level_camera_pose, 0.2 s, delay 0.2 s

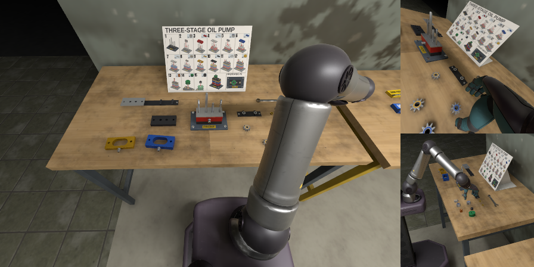R 358 521 453, -19 97 -12, -52 0 86, 65, tips 15 7 125, 21 87 125, 4 87 125, -12 88 122, -26 86 110. Camera 595, 0 82 57, 100 0 0
R590630363481597488448500586065t500500500i500500500m500500500r500500500l500500500

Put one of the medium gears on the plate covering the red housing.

R589631363481597488448500586066l499503500
